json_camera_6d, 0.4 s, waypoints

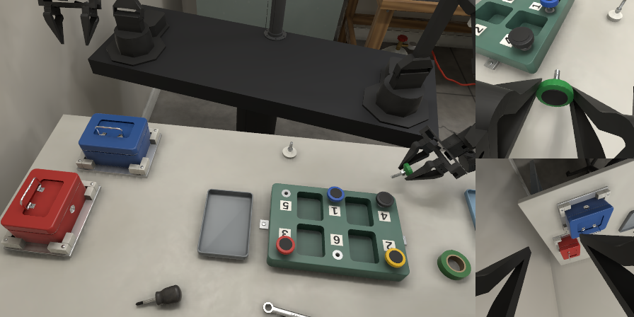R -424 -306 891, -5 95 31, 99 9 -12, 66. L 421 34 858, -67 58 46, -8 -67 74, 36. Camera 748, 2 -62 -78
{"right": {"position": [-0.424, -0.306, 0.891], "rotation": [0.141, -0.304, 0.942, 0.989, 0.092, -0.118], "gripper": 0.066}, "left": {"position": [0.421, 0.034, 0.858], "rotation": [-0.740, -0.460, -0.491, -0.076, -0.668, 0.740], "gripper": 0.036}}

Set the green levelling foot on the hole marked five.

{"right": {"position": [-0.424, -0.306, 0.892], "rotation": [0.143, -0.310, 0.940, 0.988, 0.093, -0.120], "gripper": 0.066}, "left": {"position": [0.362, 0.018, 0.824], "rotation": [-0.733, -0.679, -0.038, 0.381, -0.456, 0.805], "gripper": 0.026}}
